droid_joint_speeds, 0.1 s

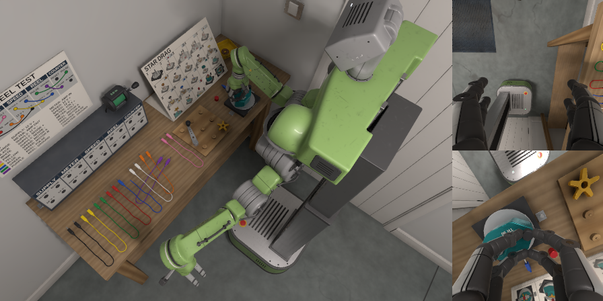R joints -4 -1 26 87 119 150 59, 478 -168 81, 0 1 -100, 45 89 1, 11, tips 18 -13 146, 18 14 145, -18 5 143, -18 -6 143. L joints 80 -21 67 70 112 158 -148, 150 567 152, 1 -1 -100, 100 0 1, 126, tips 18 74 147, 18 -74 147, -18 -74 147, -18 74 147. Torso joints 783. Base. Camera -26 639 1309, 26 -39 -88, -78 -62 4

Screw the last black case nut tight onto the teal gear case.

[0.00, 0.00, 0.00, 0.00, 0.01, -0.01, 0.00, 1.00, 0.000, 0.000, 0.000, 0.000, 0.000, 0.000, 0.000, 0.000, 0.000, 0.000, 0.000, 0.000, 0.00, -0.01, 0.01, 0.00, 0.00, 0.00, 0.00, 0.00, 0.000, 0.000, 0.000, 0.000, 0.000, 0.000, 0.000, 0.000, 0.000, 0.000, 0.000, 0.000, 0.000, 0.000, 0.000, 0.00]
